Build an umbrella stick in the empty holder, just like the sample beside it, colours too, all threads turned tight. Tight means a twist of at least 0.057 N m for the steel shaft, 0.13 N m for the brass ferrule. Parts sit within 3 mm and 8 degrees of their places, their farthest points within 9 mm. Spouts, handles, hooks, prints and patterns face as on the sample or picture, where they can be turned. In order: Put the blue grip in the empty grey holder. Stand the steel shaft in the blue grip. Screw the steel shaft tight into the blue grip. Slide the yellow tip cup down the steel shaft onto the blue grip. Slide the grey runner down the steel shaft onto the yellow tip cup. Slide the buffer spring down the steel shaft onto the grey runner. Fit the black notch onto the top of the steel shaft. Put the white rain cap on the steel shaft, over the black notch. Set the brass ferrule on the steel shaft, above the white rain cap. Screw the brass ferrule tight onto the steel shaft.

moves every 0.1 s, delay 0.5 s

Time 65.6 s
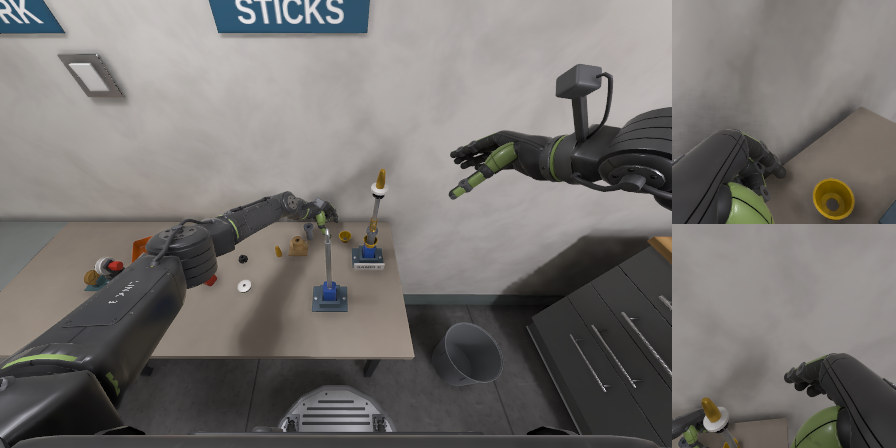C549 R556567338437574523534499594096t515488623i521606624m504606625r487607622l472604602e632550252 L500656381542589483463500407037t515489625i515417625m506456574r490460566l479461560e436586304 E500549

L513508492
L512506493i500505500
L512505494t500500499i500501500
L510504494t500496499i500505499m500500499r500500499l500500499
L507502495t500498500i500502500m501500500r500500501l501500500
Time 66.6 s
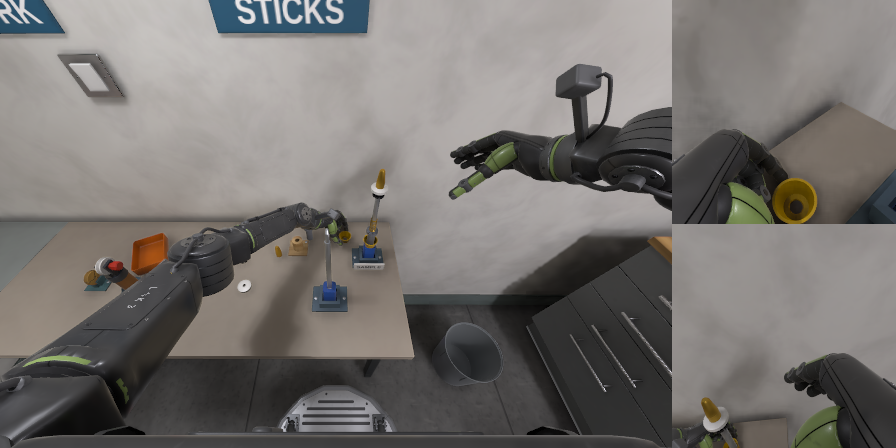C549 R556567338437574523534499594096t515488623i521606624m504606625r487607622l472604602e632550252 L510663376543589483463500407027t515483624i515425625m506456574r490460565l479461559e443590303 E500549

hold
hold
Lt500496500i500504500
hold
Lt500499500i500501500
Lt500496499i500504499m500500498r500500498l501500498
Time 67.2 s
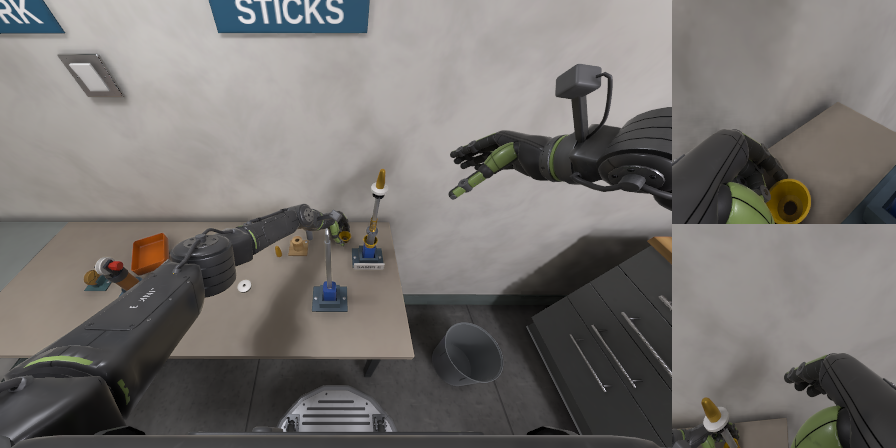C549 R556567338437574523534499594096t515488623i521606624m504606625r487607622l472604602e632550252 L511663376543589483464500407024t515481624i515426625m506456575r490460566l478461560e444590303 E500549

Lm500500497r500500497l501500497
Lt500494499i500506499m500500497
Lm500500497r500500497l501500497
Lm500500497r500500497
Lm500500497l500500498
Lm500500497r500499498l500499498
hold
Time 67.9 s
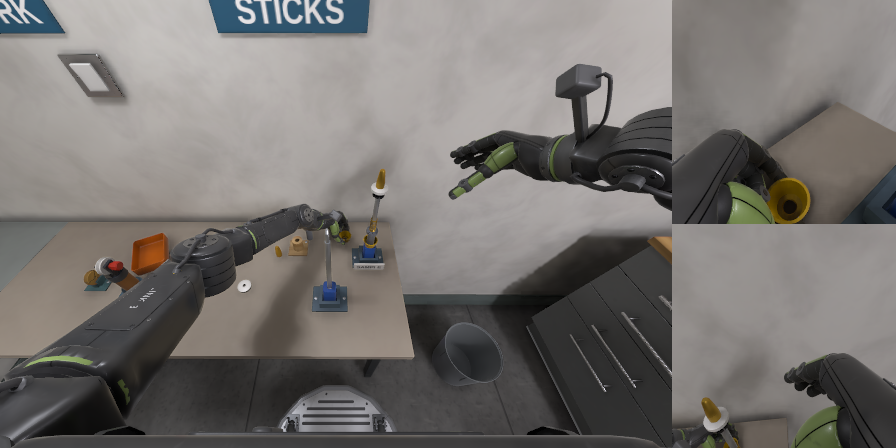C549 R556567338437574523534499594096t515488623i521606624m504606625r487607622l472604602e632550252 L511663376543589483464500407019t515477624i515429625m506456572r490460564l479461557e444590303 E500549

L499495499
L499491498m500500499r500499499l500499499
L498483496
L497476492501499500500e475474510
L494469486501497500500
L491464481500497500500
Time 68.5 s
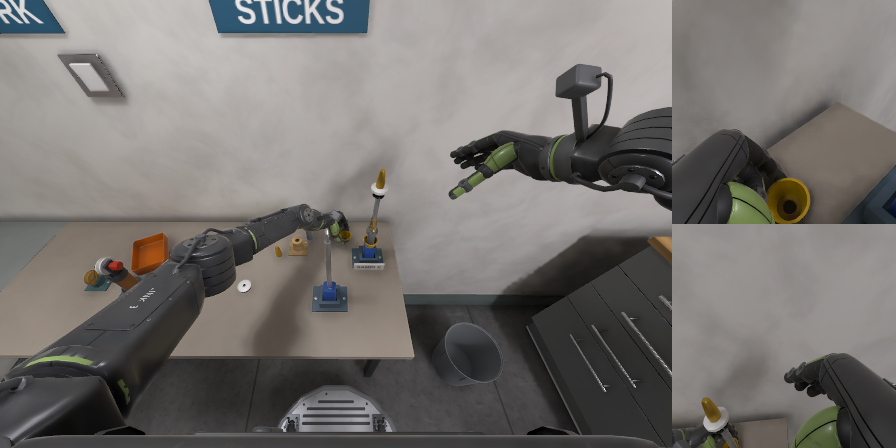C549 R556567338437574523534499594096t515488623i521606624m504606625r487607622l472604602e632550252 L511663376543589483464500407019t515477624i515429625m506456567r490459560l479460554e443590303 E500549

L488465478499497500500e474452507
L488468477499496500500e473467500
L488468477499495499500e469479494
L485463475499495499500
L482457474499495500500
